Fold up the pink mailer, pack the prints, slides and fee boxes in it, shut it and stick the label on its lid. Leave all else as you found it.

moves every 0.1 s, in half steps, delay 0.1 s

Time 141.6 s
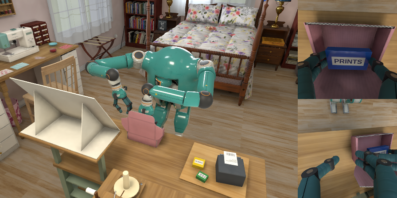C532 R463688522523597490588475459037t500472645i512526647m488526647e406646588 L494702500493599484591500458095t500558646i512447647m488447647e572648490

L496540495
L497542496
L500542496
L499536497
L498528499
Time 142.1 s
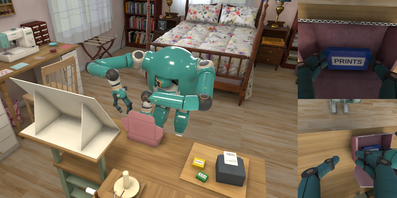C532 R463688522523597490588475459037t500472645i512526647m488526647e406646588 L494713498493599485591500458095t500558646i512447647m488447647e571653491

L500518500
L500514500
L500510500
hold
L501508498
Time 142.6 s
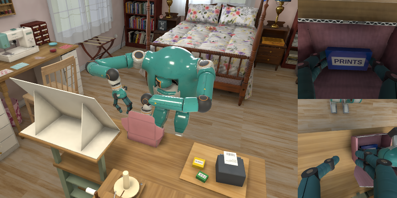C532 R463688522523597489588475459037t500472645i512526647m488526647e406646588 L494716498493598484591500458095t500558645i512447647m488447646e571656491

hold
hold
L500500500500500500500
hold
hold
hold
L500500500
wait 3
Lt500486501
L500502500t500493501i500505501m500505501
L500506500t500501500i500499500m500499500
L502508501502500501500t500502500i500498500m500498500
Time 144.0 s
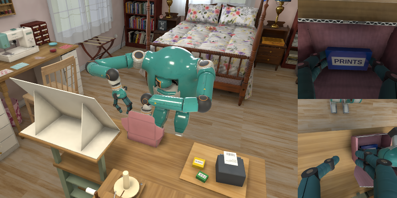C532 R463688522523597489588475459037t500472645i512526647m488526647e406646588 L494716498493598484591500458095t500558645i512447647m488447647e571656491

Lt500503500i500497500m500497500
Lt500503500i500496500m500497500
L500502500t500505500i500492500m500493500
Lt500503500i500491500
Lt500501500i500491500
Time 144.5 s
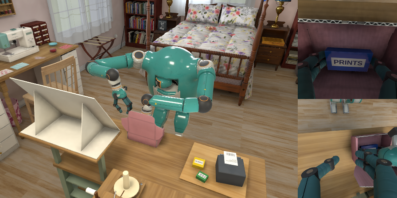C532 R463688522523597490588475459037t500472645i512526647m488526647e406646588 L494717498492599485591501458104t500564645i512443647m488442647e572656491

Lt500499500i500494499
hold
Lt500499500
L499498502i500502500
L501486503i500503501
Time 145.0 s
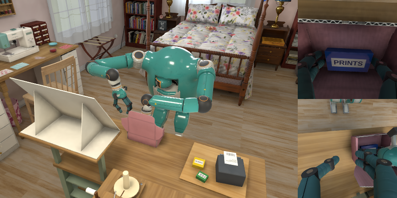C532 R463688522523597490588475459037t500472645i512526647m488526647e406646588 L494717499493599485591500458112t500564645i512434646m488438647e571656491

L503472504i500503501
L503456504
L504442505
L505444503i500501500
L504458502
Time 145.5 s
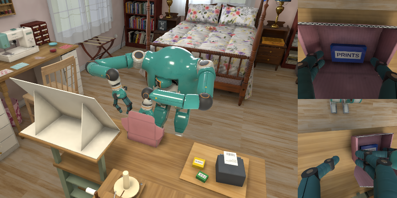C532 R463688522523597489588475459037t500472645i512526647m488526647e406646588 L495706499492598484591500458110t500564645i512437647m488438647e572652490

L501476503
hold
hold
L503500499t500499500m500501500
L516498500t500491500i500509500m500509500
L535494498501500498500t500488500i500511500m500512500
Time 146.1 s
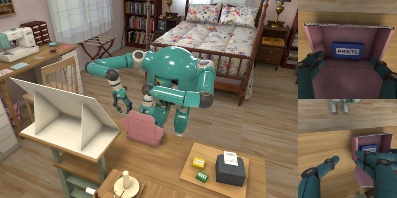C532 R463688522523597490588475459037t500472645i512526647m488526647e406646588 L495702500493599485591500458109t500564645i512438647m488438647e572648490

L559492495503500499500i500511500m500512500
L580488495505498498500t500493500i500511500m500511500
L593490491t500496500i500504500m500505500e592486493
L600492483t500495500i500504500m500505500
L598496473t500502500i500501500m500501500
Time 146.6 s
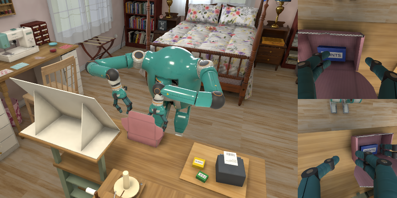C532 R463688522523597489588474459037t500472645i512526647m488526647e406646588 L513699498494599487591500459081t500551645i512452647m488454647e589647488

L597500468t500500501i500505500m500505500
L593502461t500499500i500503500m500501500
L588502454498498499500t500498500i500500499
L578504440t500493500i500503500m500504500
L566506427t500497500i500501500m500499500
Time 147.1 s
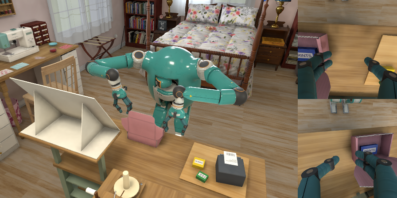C532 R463688522523597489588474459037t500472645i512526647m488526647e406646588 L538699488494599486591500459076t500549646i512456647m488457647e617643492

L558508417t500497500i500503500m500502500
L553508413498500499500i500499500m500498500
L551508409497500501500i500499500e525490513
L550508411
L548506415497500501500
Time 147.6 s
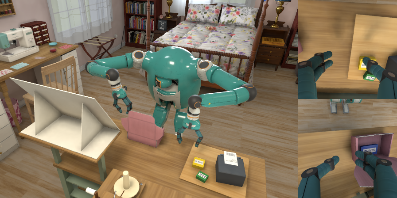C532 R463688522523597489588475459037t500472645i512526647m488526647e406646588 L556701463493599486591501460072t500545646i512456647m488457647e630641498

L544508422
L535506439
L523504462498498499500
L509502482
L503500495
